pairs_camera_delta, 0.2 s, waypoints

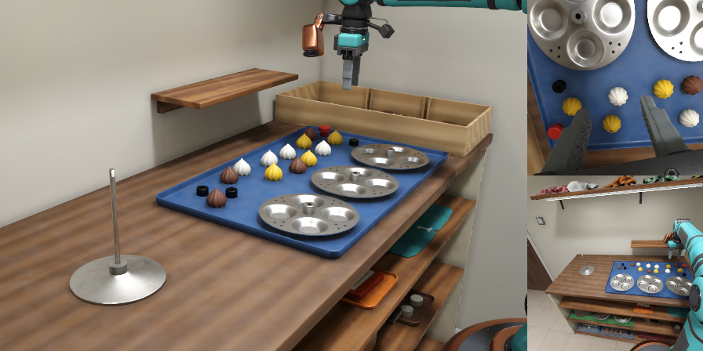R 213 -228 1440, -3 94 35, -41 31 -86, 50. Camera 492, 3 -93 -35

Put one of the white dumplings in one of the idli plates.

position x=-17 y=+19 z=+17 rotation rx=+0.1 ry=-10.0 rz=-3.3
